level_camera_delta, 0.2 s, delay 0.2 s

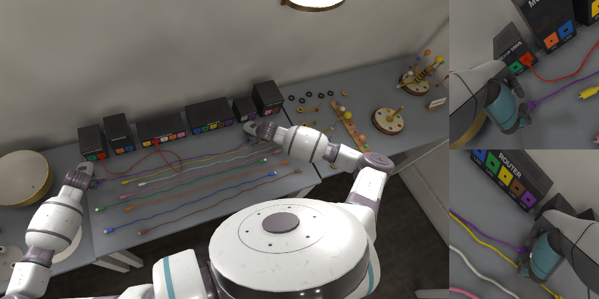R 223 1264 735, 13 99 -1, -46 7 88, 5, tips 24 40 133, 26 77 135, 9 55 93. L -519 1230 465, -7 99 -10, 39 -7 -92, 5, tips 24 -40 133, 26 -77 135, 9 -55 93. Base. Camera 1269, 6 88 47, 100 -7 0

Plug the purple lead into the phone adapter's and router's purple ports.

R497501506500500500499t500499500i500500500m500500500 L500500500500500500501t500500500i500500500m500500500
